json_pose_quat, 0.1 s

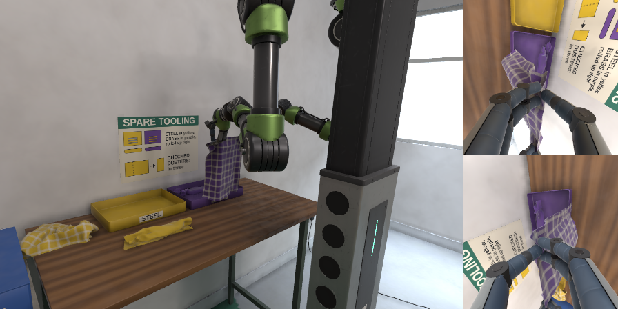R 487 -119 1160, 57 14 -81, -82 0 -58, 0, tips 0 -6 144, 12 4 146, -12 4 146. L 484 53 1159, 57 -14 -81, 82 4 57, 0, tips 0 9 146, 12 -7 147, -12 -5 147. Base. Camera -430 777 1344, 73 -66 -21, -66 -75 4
{"right": {"position": [0.487, -0.119, 1.160], "rotation": [0.263, -0.687, 0.657, -0.165], "gripper": 0.000, "thumb": [0.000, -0.006, 0.144], "index": [0.012, 0.004, 0.146], "middle": [-0.012, 0.004, 0.146]}, "left": {"position": [0.484, 0.053, 1.159], "rotation": [0.265, 0.675, 0.669, 0.162], "gripper": 0.000, "thumb": [0.000, 0.009, 0.146], "index": [0.012, -0.007, 0.147], "middle": [-0.012, -0.005, 0.147]}, "base": [0.000, 0.000, 0.000]}

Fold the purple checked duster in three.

{"right": {"position": [0.487, -0.120, 1.163], "rotation": [0.267, -0.686, 0.654, -0.171], "thumb": [0.000, 0.017, 0.131], "index": [0.012, -0.015, 0.136], "middle": [-0.012, -0.015, 0.136]}, "left": {"position": [0.485, 0.053, 1.162], "rotation": [0.269, 0.674, 0.667, 0.166], "thumb": [0.000, -0.019, 0.130], "index": [0.012, 0.015, 0.136], "middle": [-0.012, 0.015, 0.136]}}
